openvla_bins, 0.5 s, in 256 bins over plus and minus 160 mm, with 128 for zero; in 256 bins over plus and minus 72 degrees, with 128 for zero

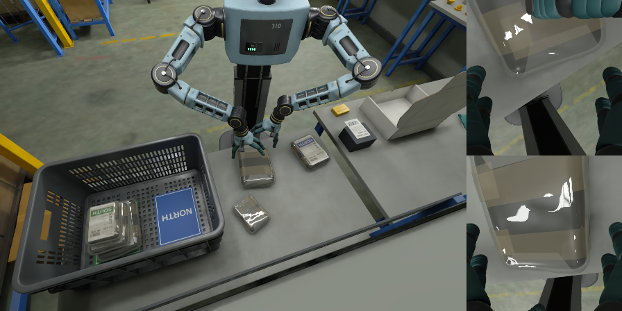R 70 -14 1031, 25 62 74, -97 10 24, 112, tips 19 -71 128, 19 71 128, -19 71 128, -19 -72 128. L 146 -83 1085, -32 57 75, -93 -32 -16, 112, tips 18 66 131, 19 -66 131, -19 -67 131, -19 66 131. Base. Camera 966, 2 -54 -84

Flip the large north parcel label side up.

123 125 129 126 134 129 255 128 132 130 128 125 130 128 123 130 128 131 130 127 128 128 128 128 128 255 128 128 128 128 128 128 128 128 128 128 128 128 128 128 128
